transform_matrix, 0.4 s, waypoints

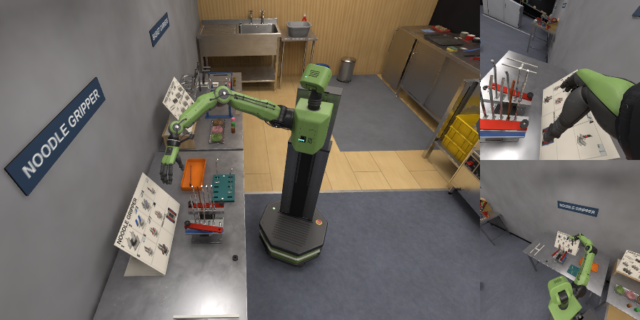R 591 -518 1108, 14 16 -98, 99 5 15, 96, tips 15 -12 123, 21 106 124, 4 107 126, -13 107 121. Base. Camera 1303 133 1973, -70 -31 -65, -39 92 -2
matrix: -0.069 0.988 0.142 0.591 0.986 0.046 0.162 -0.518 0.153 0.151 -0.977 1.108; gripper: 0.096; thumb: 0.015 -0.012 0.123; index: 0.021 0.106 0.124; middle: 0.004 0.107 0.126; ring: -0.013 0.107 0.121
base: 0.000 0.000 0.000

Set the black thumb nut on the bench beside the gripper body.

matrix: -0.068 0.987 0.142 0.591 0.986 0.045 0.162 -0.518 0.153 0.151 -0.977 1.000; thumb: 0.015 -0.012 0.124; middle: 0.005 0.107 0.125; ring: -0.013 0.108 0.121
